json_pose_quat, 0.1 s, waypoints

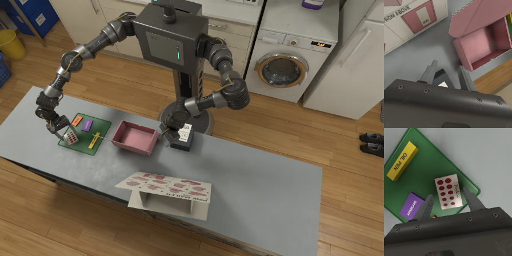R 706 -405 45, 14 28 -95, 88 -47 -1, 71. L 550 181 164, 24 -32 -92, -53 -84 15, 50. Base. Camera 949 548 1261, -42 -21 -88, -41 91 -2
{"right": {"position": [0.706, -0.405, 0.045], "rotation": [0.084, -0.848, -0.507, -0.133], "gripper": 0.071}, "left": {"position": [0.550, 0.181, 0.164], "rotation": [0.125, 0.945, -0.257, 0.160], "gripper": 0.050}, "base": [0.000, 0.000, 0.000]}

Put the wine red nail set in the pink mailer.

{"right": {"position": [0.707, -0.406, 0.020], "rotation": [0.082, -0.850, -0.503, -0.135]}, "base": [0.000, 0.000, -0.001]}
